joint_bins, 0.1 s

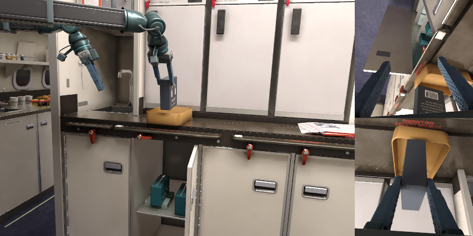R joints 7 119 177 31 -67 -57, 849 -150 594, 44 42 -79, -69 72 0, 40. L joints -21 45 70 0 -65 0, 627 -53 568, 39 -16 -91, 36 93 0, 80. Torso joints 955. Camera 330 -1076 628, 52 84 -16, 85 -53 4

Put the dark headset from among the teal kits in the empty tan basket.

124 132 132 126 130 132 115 128 128 128 128 128 128 255 128
